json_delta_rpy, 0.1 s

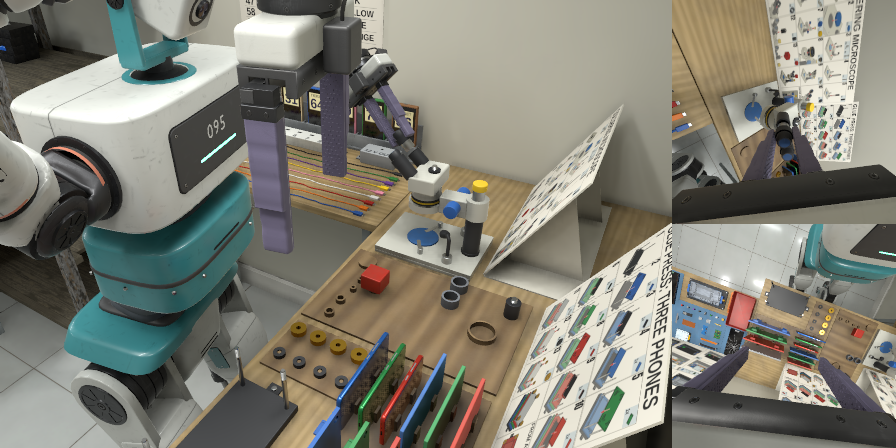R 383 -217 1256, 0 0 -100, 0 100 0, 128. L 327 421 1038, 65 -37 -66, 67 -13 73, 31. Base. Camera 551 -603 1503, -29 78 -55, 94 33 -2

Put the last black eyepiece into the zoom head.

{"left": {"position": {"x": 0.7, "y": -0.3, "z": -1.0}, "grip": 0.15}}
